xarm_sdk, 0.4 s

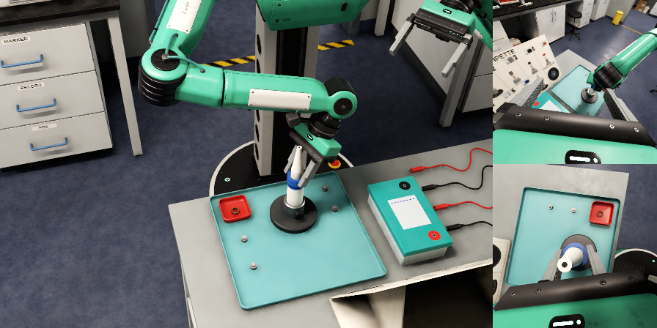R 538 -144 151, 18 -44 -88, -92 -39 1, 41. L 512 108 421, 54 -68 -49, -79 -61 -3, 110. Camera 1448 -443 1191, -68 14 -73, 20 98 0
right.set_servo_cartesian([537.8, -144.0, 151.1, 179.6, -28.1, -66.6])
right.set_gripper_position(319)
left.set_servo_cartesian([512.1, 107.7, 421.4, -176.4, -60.6, -55.7])
left.set_gripper_position(850)

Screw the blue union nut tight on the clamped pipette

right.set_servo_cartesian([536.8, -143.7, 148.4, 179.6, -28.1, -70.1])
right.set_gripper_position(427)
left.set_servo_cartesian([512.4, 107.6, 421.7, -176.3, -60.6, -55.8])
